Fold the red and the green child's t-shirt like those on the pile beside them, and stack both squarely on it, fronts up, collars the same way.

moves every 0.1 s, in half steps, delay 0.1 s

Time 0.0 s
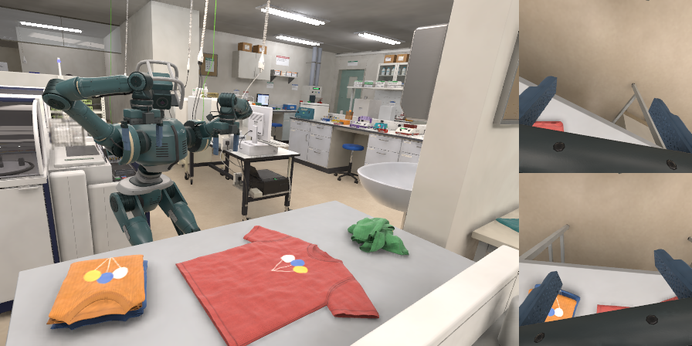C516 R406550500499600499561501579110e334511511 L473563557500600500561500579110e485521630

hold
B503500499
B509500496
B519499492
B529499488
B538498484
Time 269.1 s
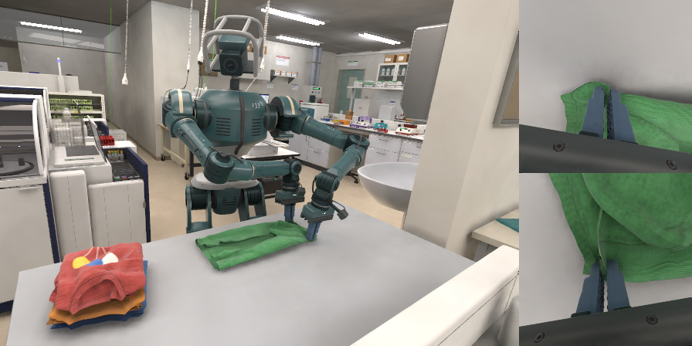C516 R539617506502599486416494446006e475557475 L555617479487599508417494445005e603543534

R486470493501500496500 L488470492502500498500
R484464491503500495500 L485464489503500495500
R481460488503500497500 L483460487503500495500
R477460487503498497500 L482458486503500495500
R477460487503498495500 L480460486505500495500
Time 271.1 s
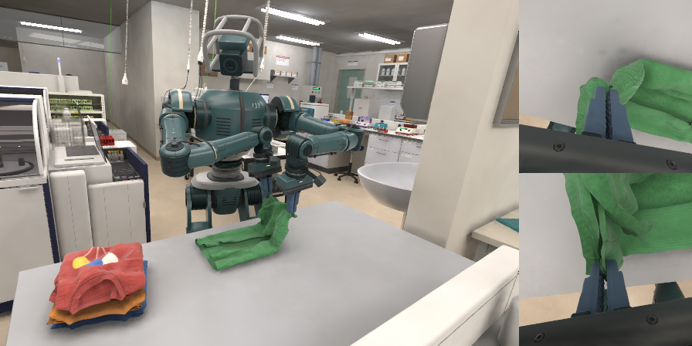C516 R517587492516598494417510445006e447547455 L535587465501598518416511446003e587532508

hold
R500502500
hold
hold
hold
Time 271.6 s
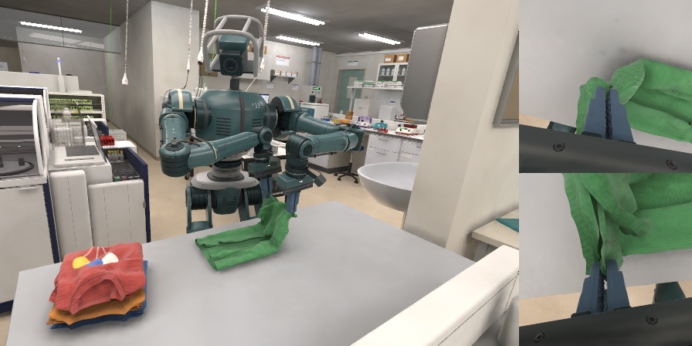C516 R517587492516598494417510445006e447547455 L535587465501598518417511446003e587532508

hold
hold
hold
B501497500
B502491500
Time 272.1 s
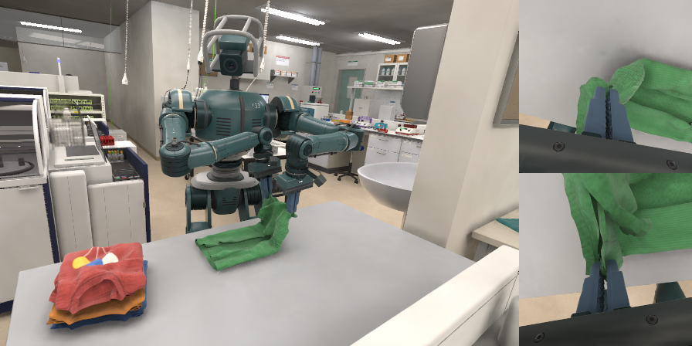C516 R517587492516599494417510445006e446547455 L535587465501598518417511446003e587532508

B504483500
B506476501
B507471501
B507468501
B507467500
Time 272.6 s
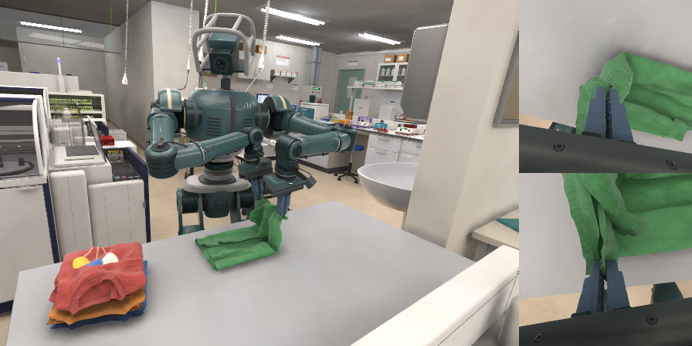C516 R504587484516599494417510445006e436547447 L522587457501598518417511446003e576532501

B508468500
B507471500
B506475501
B504481501
B503488500
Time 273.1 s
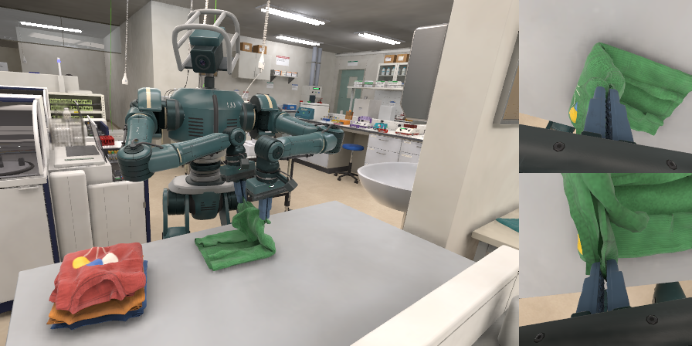C516 R493587477516598494418510444006e423547439 L511587450501598518417511446003e564532493

hold
hold
hold
hold
hold
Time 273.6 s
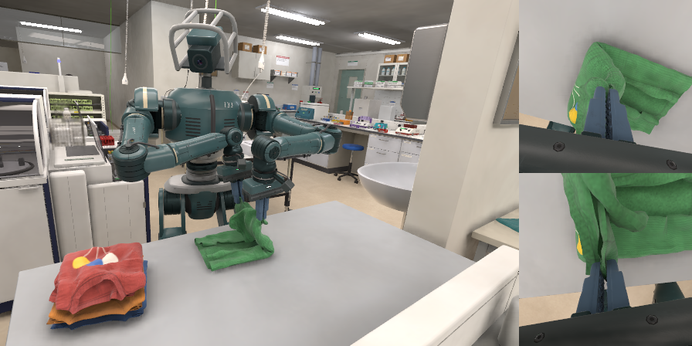C516 R493587476516599494417510444006e422547439 L510587449501598518417511446003e563532492

hold
hold
hold
hold
hold
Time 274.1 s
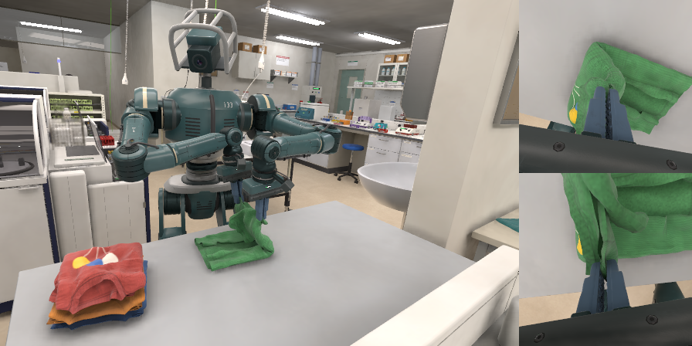C516 R493587476516599494417510444006e422547439 L510587449501598518417511446003e563532492

hold
hold
hold
R495502497502500498500 L495502497502500498500
R488506494 L488506494501502496500
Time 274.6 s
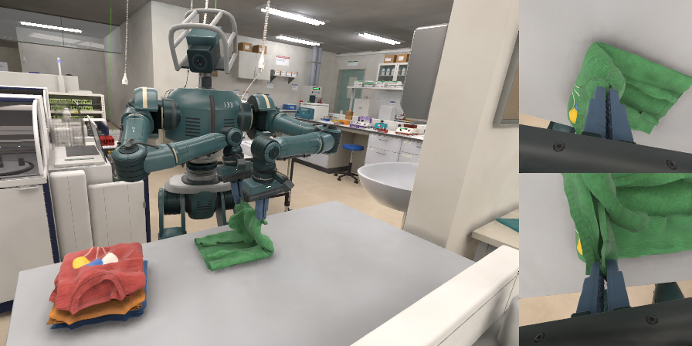C516 R492587476517598494418511444006e421547438 L510587449502598518417511446003e562532492

R481510490503502495500 L481510490503504493500
R477514489506502492500 L477514487505504493500
R474518485508504490500 L472518484506504490500
R472520484506504488500 L470522484506504490500
R470522484506504488500 L470524484506506488500
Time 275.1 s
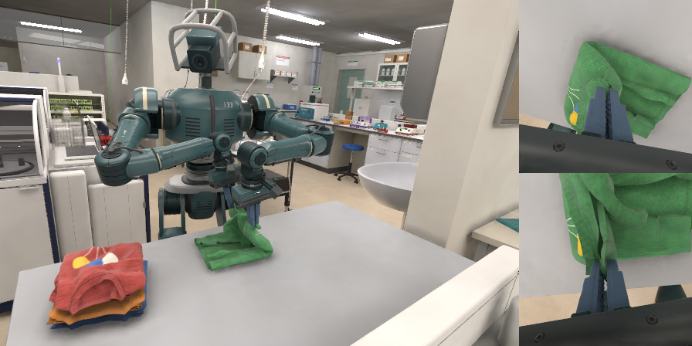C516 R486591472524597498417520447006e408551438 L503591445509597522416520449003e553533484

R470524486508502488500 L470524484506506488500
R472526486508502488500 L470524484506506488500
R474526485508504490500 L472526486508504488500
R477526487508504488500 L475528487508504488500
R477526487508502488500 L475530487506504488500
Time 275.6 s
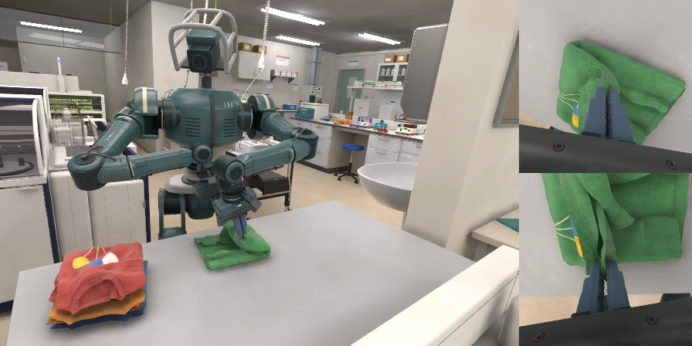C516 R478599468535593504419533452006e390556441 L495599441522593528417533456003e538536477

R477530487506502488500 L475530487506504488500
R478532486505502487500 L477532487506504488500
R479532488507502486500 L477534487506504488500
R479532488508502488500 L479534488508504488500
R483530489506502488500 L481530490506504488500
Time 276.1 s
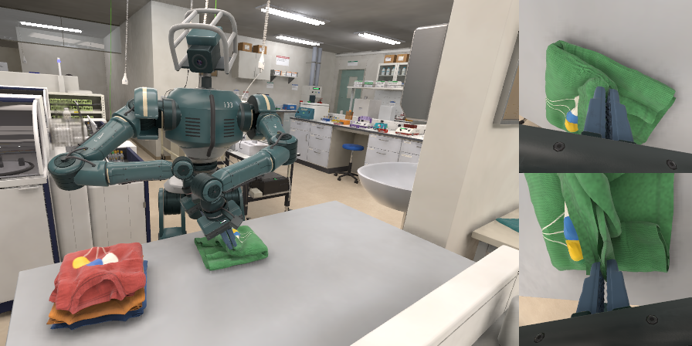C516 R472607465545589509422544455006e374558447 L489607438532589533419544460003e521540474

R486528491506502490500 L484528493504502489500
R490522494505500493500 L488522494503502493500
R493516497503500495500 L493516495503502495500
hold
R498502498
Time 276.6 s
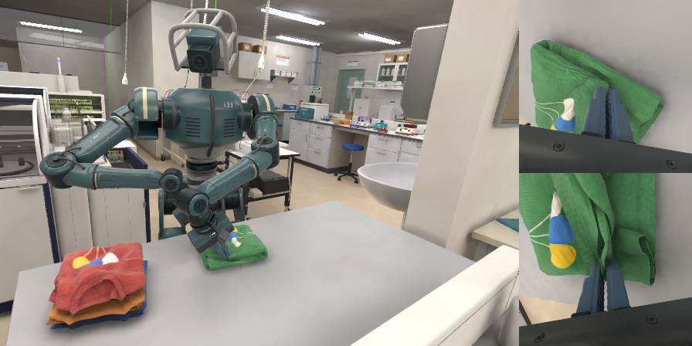C516 R470612464550586511425550457006e368559451 L487612437538586535422550463003e511543474

hold
L500500500
hold
hold
hold
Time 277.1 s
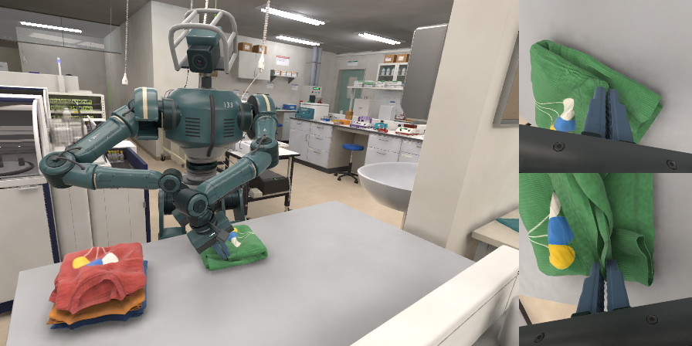C516 R470612464550586511425550457006e368559451 L487612437538586535422550463003e511543474

hold
hold
hold
hold
hold
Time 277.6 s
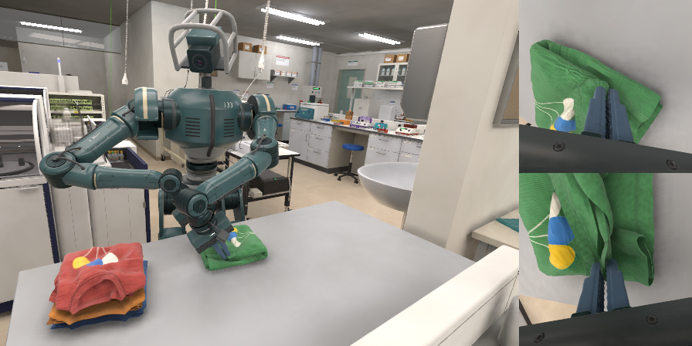C516 R470612464550586511425550457006e368559451 L487612437538586535422550463003e511543474

hold
hold
hold
hold
hold
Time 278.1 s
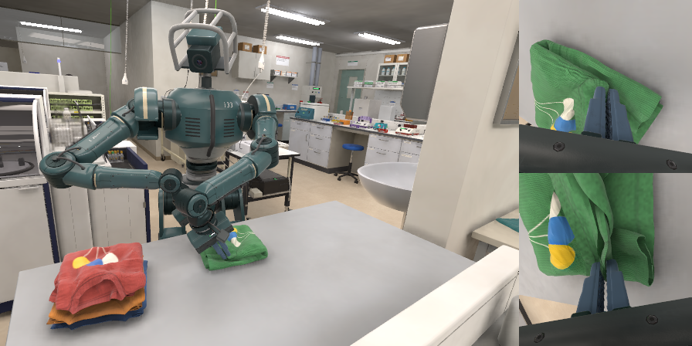C516 R470612464550586511425550457006e368559451 L487612437538586535422550463003e511543474

hold
hold
hold
hold
hold
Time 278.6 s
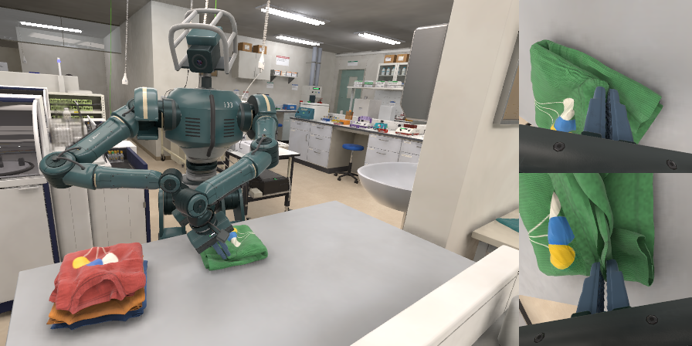C516 R470612464550586511425550457006e368559451 L487612437538586535422550463003e511543474

hold
hold
hold
hold
hold
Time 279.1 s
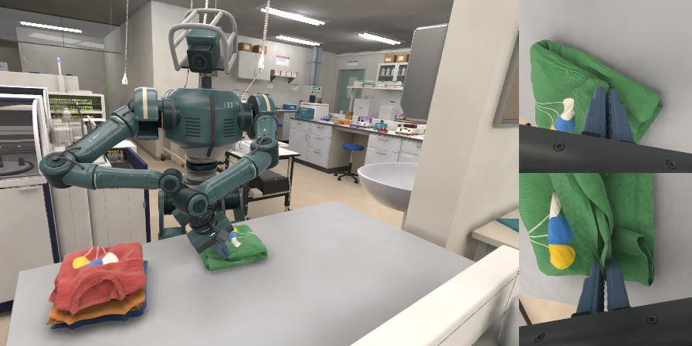C516 R470612464550586511425550457006e368559451 L487612437538586535422550463003e511543474

hold
hold
hold
hold
hold
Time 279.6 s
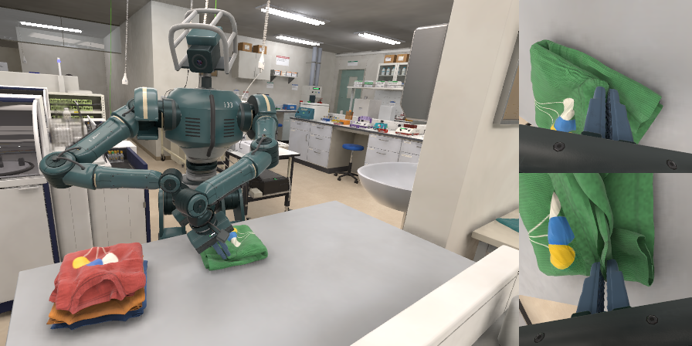C516 R470612464550586511425550457006e368559451 L487612437538586535422550463003e511543474

hold
hold
hold
hold
hold
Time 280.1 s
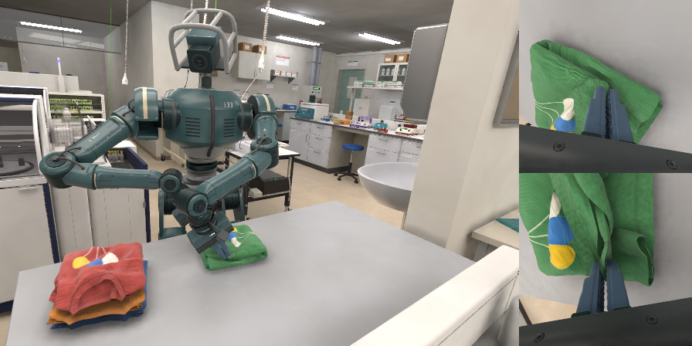C516 R470612464550586511425550457006e368559451 L487612437538586535422550463003e511543474

hold
hold
hold
hold
hold
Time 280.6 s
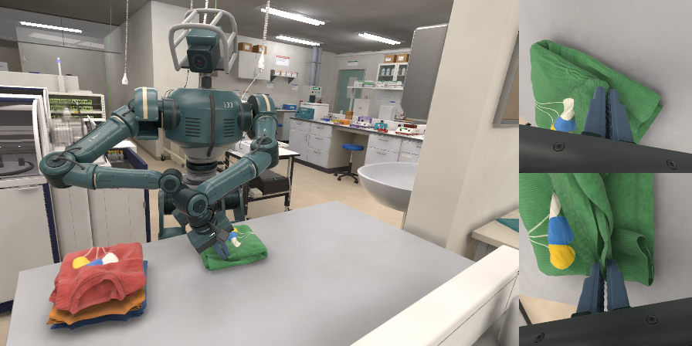C516 R470612464550586511425550457006e368559451 L487612437538586535422550463003e511543474

hold
R505500503497502507510 L500502498497500507513
R510500506495502513516 L498502498495502513519
R512500506491504516500 L498502498491502516500
R509502504491504516504e543502482 L498500498491500516506
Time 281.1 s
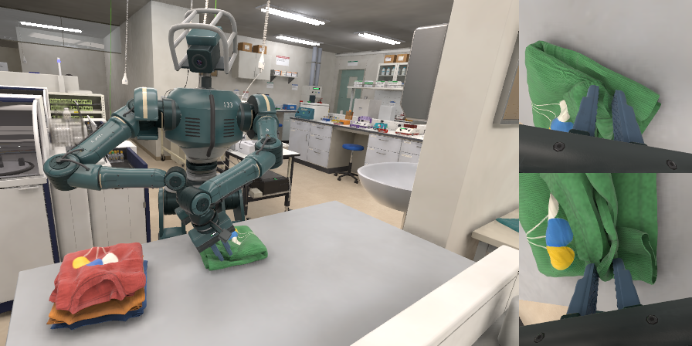C516 R471612465544590507420542456022e373560449 L486612437532590531418542462022e516542474

R505502503491504516500 L497500497491500516500
R502502500491502516500 L498500498491500516500
R502502500491502516500 L498502498491500516500
R502502498491502516505 L498502500493500516504
R500504498491502516500 L498504500493498516500
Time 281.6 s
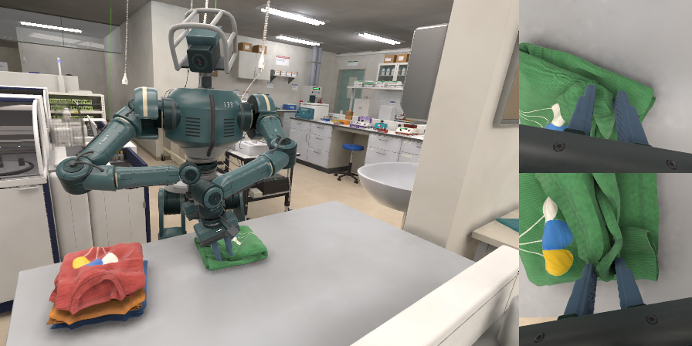C516 R472613465528596498414525456028e384561445 L486613436516596524412525459028e527542475

R498506498491500516500 L498504500491498516503
R498504498491500516500 L500504500491498516500
R499504496493502516504 L500504500491500516500
R497504497493502516500 L498504498493500516500
R495502497493500514500 L493502497495498513500
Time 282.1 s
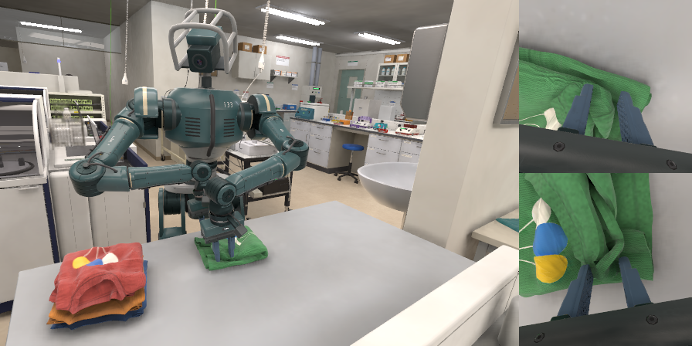C516 R471613464514599491411509456032e393561443 L485614436502599517410509457031e536544479

R491502496496500509500 L489502496496498509500
R484502493497500505500 L484502493497500505500
R477502489499500504500 L479502490497500505500
R475500487499500504500 L475502487
R474502485497502505500 L472502486499500504500
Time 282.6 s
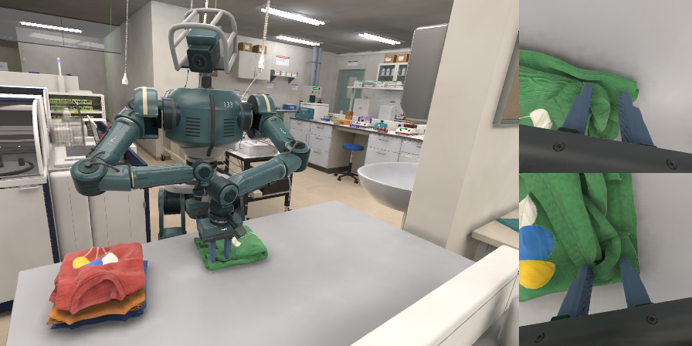C516 R467614462509599489410503456032e391559442 L481614434497599514410504456031e534545478

R473502488 L472502486499500504500
R473502488498500502500 L475502487497500505500
R477502489498500502500 L475502489
R479504488 L477502489
R479504488 L479502490
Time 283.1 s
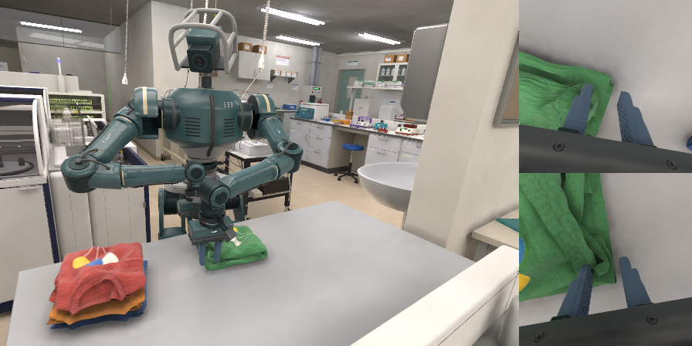C516 R460614459507599487410501456032e385558443 L474614431494599513410500456031e528546477

R486502493 L486500493
hold
hold
hold
hold
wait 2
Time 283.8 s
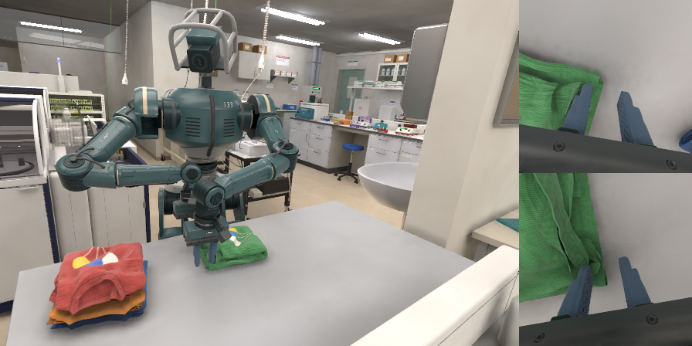C516 R459614458507599487410501456032e383557443 L472614430494599513410500456031e526546476

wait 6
R484502493 L486500493
R470504486500500502503 L473500488500500500505
R475496489 L477494489
R491486496500498500507 L490486494498500500504
R500470500 L501472496
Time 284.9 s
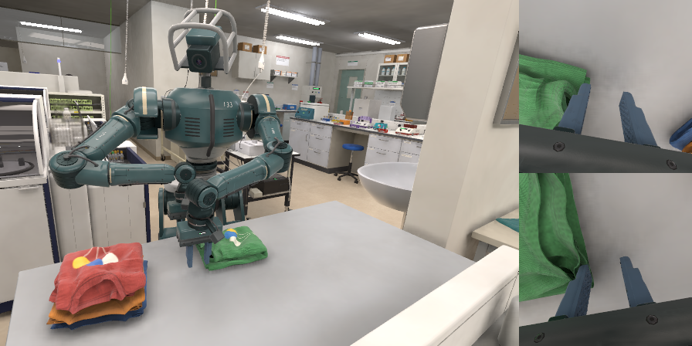C516 R454613456506599488410500455039e378555444 L468612428494599512410500456039e521545475

R500460500500500500504e503476487 L502462498500500500504
R500460500e505478487 L502460498
R500466502 L506468499
R507472505 L511472502
R516476509500500500504 L516476507500500500505
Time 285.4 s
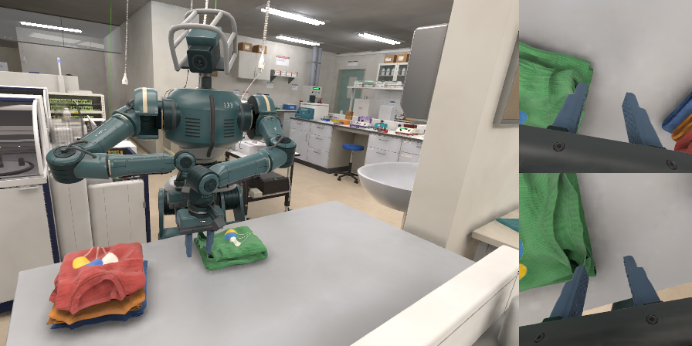C516 R455603457506599488410500456047e380551441 L470603428494599512410500456047e524541474

R525480513 L525480513
R530484516500500502503 L532484515
R537486518 L537486518
R539490518 L537488520
R525494511 L523494513
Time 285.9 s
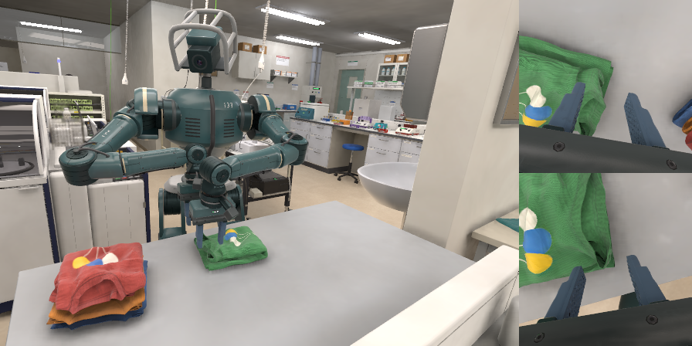C516 R464600461506599488410500456050e391552439 L478599432494599512410500456048e535539477

L507498505500500500503
hold
L500500500
hold
hold
hold
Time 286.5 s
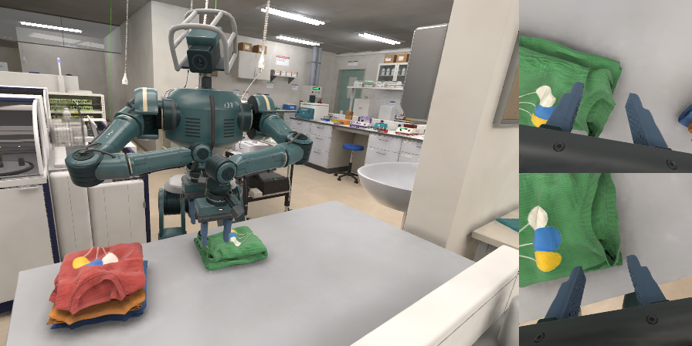C516 R465599461506599488410500456050e393552438 L479599432494599512410500456051e536539477

R505502503 L505502503502500500500
R509502504500500498500 L510504508
R516504507 L515506513502500500500
R521508510499500496503 L518508516504500499503
R525512511499500496500 L522512516
R525514511499500496500 L522514516504500499500
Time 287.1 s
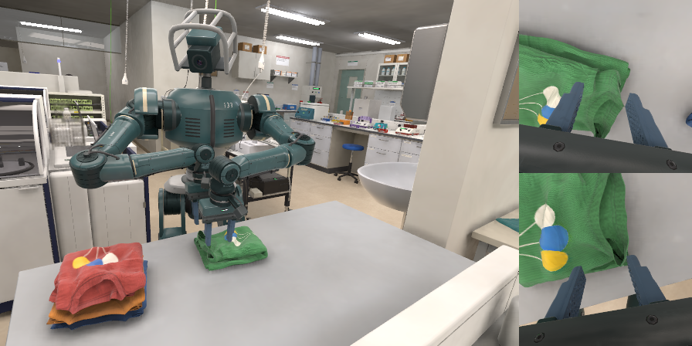C516 R469601463508599487410502456053e397554439 L483601436495599515410502456054e540540479

R521516510497500497500 L518516514506500499500
R518518508497500495500 L513518511
R514522507 L510524506504500499500
R512526506502500498500 L507528505502500498500
R509528504502500498500 L505528503502500498500
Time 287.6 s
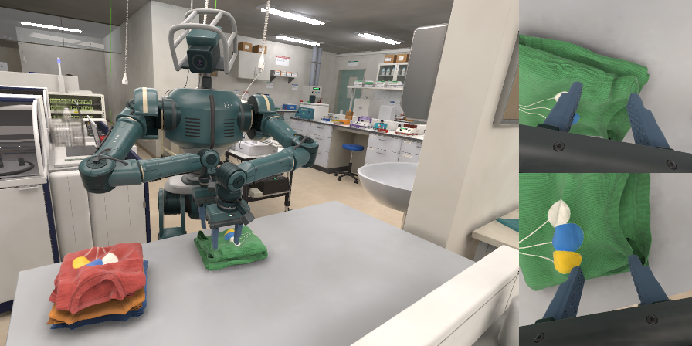C516 R474607465511598486410504456053e400558440 L486607438496598518410504456054e542542480

R507528503502500498500 L502526502
R500524500 L497524497
R489520496 L490522494
R482516492 L482516492
R479510488 L477510491
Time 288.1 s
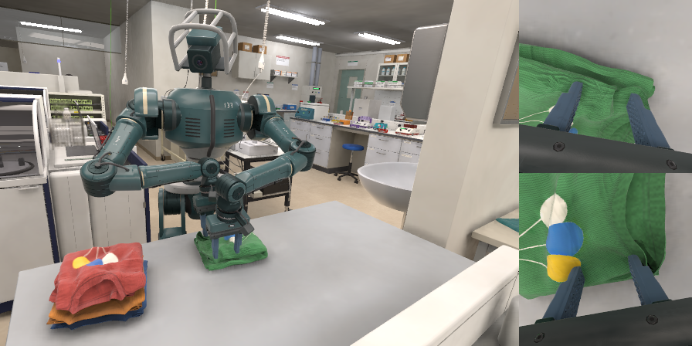C516 R473612465512598486410505456053e397560442 L485613438496598519410505456054e538545480

R481506490 L482506492
R486504493 L486504493
R493502495
hold
R500500500
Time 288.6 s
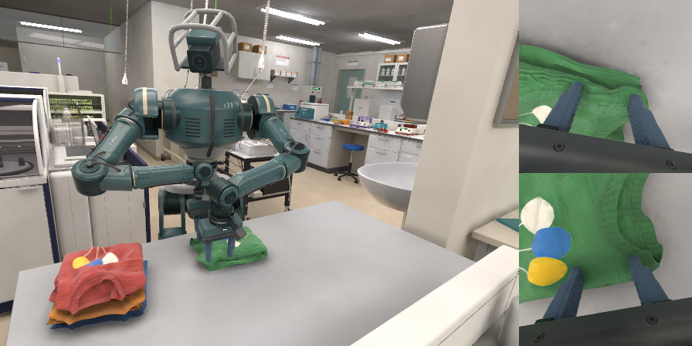C516 R469614463512598487410505456053e393560442 L482614436496598518410505456054e535546479

hold
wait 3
R500502500 L500504500
R500504500 L500506500
R500506500 L498508502
R502508498 L498508502
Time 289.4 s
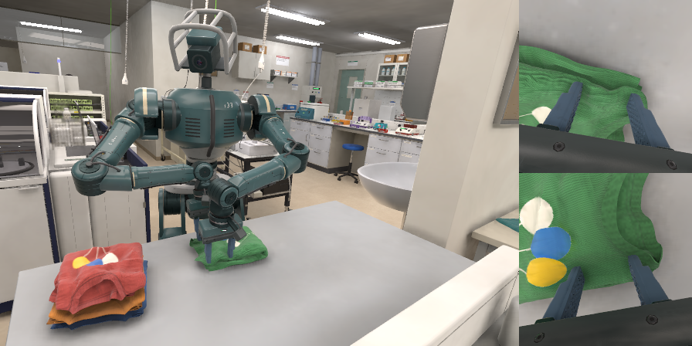C516 R469614463512598486410505456053e393560442 L482614436496598518410505456054e535546479

R502508498 L500508502
R500508500 L500508500
R500506500 L500508502
R500506500 L498508502
R502506500 L500508502
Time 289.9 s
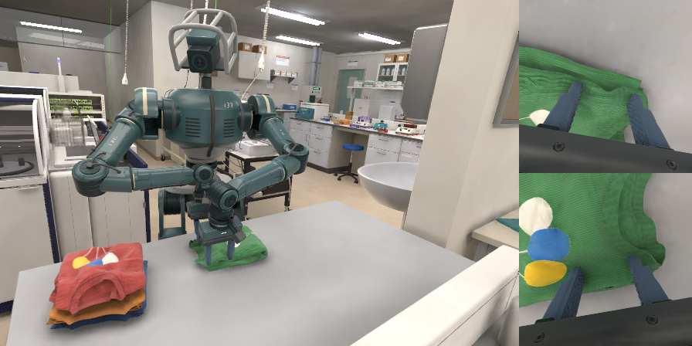C516 R469616463512598486410505456053e393561442 L482617436496598518410505456054e535547479

R502506500500500500495 L500508500500500498494
R502506500
R500506500 L500506502502500500490
hold
L502506502500500500509
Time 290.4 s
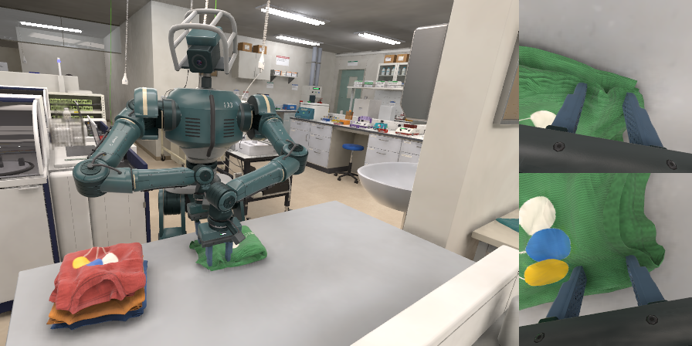C516 R470617463512598486410504456048e393561443 L481617437497598518410505456040e534547479

R502506500
hold
hold
R500504500502500498494 L500508502502500500493
R500506500
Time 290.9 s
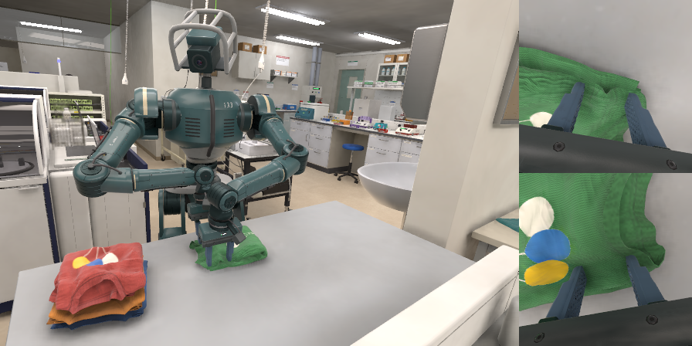C516 R470617463512598486410504456046e393561443 L481617437496598518410505456043e535547479

L502506502
R502506500
R502506500502500500494 L502508502502500498495
hold
R502504500502500500494 L502506502500500498493
